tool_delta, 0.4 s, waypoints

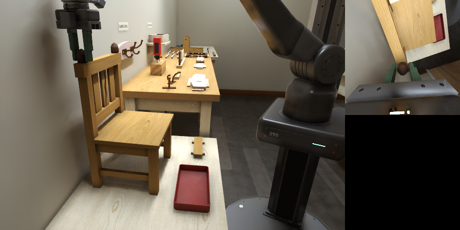R -252 92 677, 0 100 0, 92 0 -39, 34. Base. Camera 531, 0 37 93, 100 -1 0

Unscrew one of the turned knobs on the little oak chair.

R499500500500500605500 B500500500
